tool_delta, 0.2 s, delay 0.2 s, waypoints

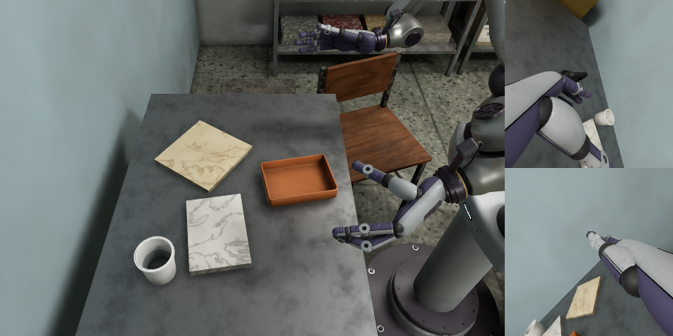R 193 613 933, -62 16 -77, -78 0 63, 34, tips 62 114 82, 33 159 105, 6 170 111, -22 160 106. L 159 561 417, -89 17 41, 31 -42 85, 106, tips 17 12 136, 28 -115 137, 6 -116 138, -18 -116 134. Camera 1637, -2 75 66, 100 2 0

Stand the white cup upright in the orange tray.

R503480523517504512499t498500500i500500500m500499501r500500500 L569468559497507512500
